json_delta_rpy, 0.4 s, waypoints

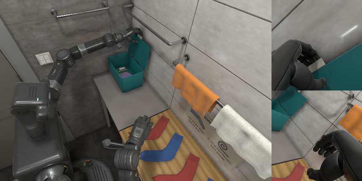R 454 -121 1084, 42 38 -83, 62 55 56, 41, tips 14 19 124, 21 75 125, 4 75 125, -12 75 121, -28 77 109. L 742 466 1197, 81 -1 -59, -59 0 -81, 43, tips 15 -19 124, 21 -77 125, 4 -77 125, -13 -77 122, -27 -79 109. Base. Camera 258 -457 1755, 31 61 -73, 90 -44 0

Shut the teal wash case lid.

{"right": {"position": {"x": 0.1, "y": 0.0, "z": -0.1}, "thumb": {"thumb_x": 0.2, "thumb_y": 0.4, "thumb_z": 0.0}, "index": {"index_x": 0.0, "index_y": 0.1, "index_z": 0.0}, "middle": {"middle_x": 0.0, "middle_y": 0.1, "middle_z": 0.0}, "ring": {"ring_x": 0.0, "ring_y": 0.1, "ring_z": 0.0}, "little": {"little_x": 0.1, "little_y": -0.4, "little_z": 0.0}}, "left": {"position": {"x": -9.1, "y": -0.1, "z": 0.8}, "rotation": {"roll": 0.1, "pitch": 2.4, "yaw": 0.0}, "grip": 0.36, "thumb": {"thumb_x": 0.1, "thumb_y": -5.3, "thumb_z": -0.5}, "index": {"index_x": 0.0, "index_y": 4.5, "index_z": -0.5}, "middle": {"middle_x": 0.0, "middle_y": 3.0, "middle_z": -0.5}, "ring": {"ring_x": -0.1, "ring_y": 3.3, "ring_z": -0.9}, "little": {"little_x": 0.0, "little_y": 4.6, "little_z": 0.0}}, "base": {"forward": 0.1, "left": 0.0, "turn_left": 0.0}}
